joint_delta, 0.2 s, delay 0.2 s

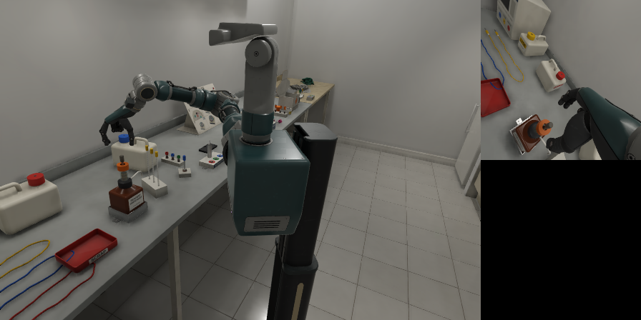R joints 130 88 -111 115 78 -76 35, 475 -377 316, -1 0 -100, 99 -12 -1, 70, tips 15 4 125, 24 89 125, 6 90 125, -10 40 66, -21 39 60. Torso joints 708. Base. Camera 179 655 745, -13 -89 -43, -99 11 5

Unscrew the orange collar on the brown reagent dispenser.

R492508498498491513499501t500501500i500500500m500500500r500500500l500500500 B500500500
